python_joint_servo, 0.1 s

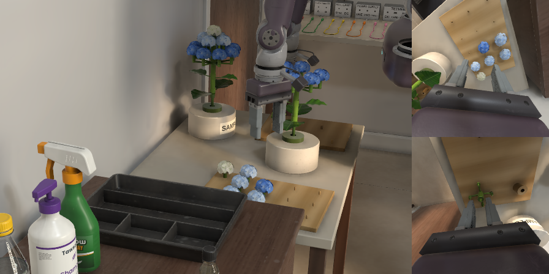R joints 14 52 35 78 0 16 -14, 441 -283 806, -1 0 -100, 0 100 0, 26. L joints 7 31 35 104 3 11 -50, 381 226 896, -1 -1 -100, 63 77 -1, 54. Torso joints 786. Base. Camera 88 1640 1446, 28 -89 -37, -95 -30 2
right.servo_j([0.241, 0.907, 0.605, 1.356, -0.003, 0.277, -0.238])
right.gripper.move(0.026)
left.servo_j([0.125, 0.534, 0.606, 1.819, 0.060, 0.187, -0.870])
left.gripper.move(0.054)
torso.move(0.786)
base.move(0.000, 0.000, 0.000)

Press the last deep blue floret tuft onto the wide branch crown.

right.servo_j([0.241, 0.907, 0.605, 1.356, -0.004, 0.278, -0.237])
left.servo_j([0.155, 0.708, 0.652, 1.704, 0.010, 0.076, -0.860])
